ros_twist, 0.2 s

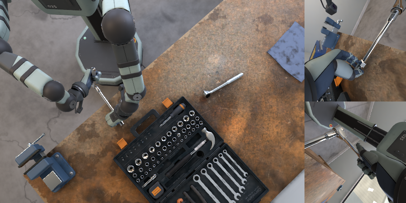R 380 175 98, -25 85 -47, -87 -41 -28, 0, tips 52 83 64, 19 38 50, 5 35 44, -10 34 39. L 540 219 21, 2 11 -99, -53 85 9, 15, tips 13 -24 104, 20 -52 104, 4 -52 105, -10 -49 102. Camera 568 378 984, -11 -1 -99, -6 100 0

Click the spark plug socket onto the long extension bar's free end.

right_twist: {linear: {x: 0.000, y: 0.000, z: 0.000}, angular: {x: 0.00, y: 0.00, z: 0.00}}
right_gripper: {position: 0.000}
right_thumb: {thumb_x: 0.000, thumb_y: 0.000, thumb_z: 0.000}
right_index: {index_x: 0.000, index_y: 0.000, index_z: 0.000}
right_middle: {middle_x: 0.000, middle_y: 0.000, middle_z: 0.000}
right_ring: {ring_x: 0.000, ring_y: 0.000, ring_z: 0.000}
left_twist: {linear: {x: -0.001, y: 0.001, z: -0.001}, angular: {x: -0.13, y: 0.03, z: -0.01}}
left_gripper: {position: 0.001}
left_thumb: {thumb_x: 0.000, thumb_y: 0.000, thumb_z: 0.000}
left_index: {index_x: 0.000, index_y: 0.000, index_z: 0.000}
left_middle: {middle_x: 0.000, middle_y: 0.000, middle_z: 0.000}
left_ring: {ring_x: 0.000, ring_y: 0.000, ring_z: 0.000}
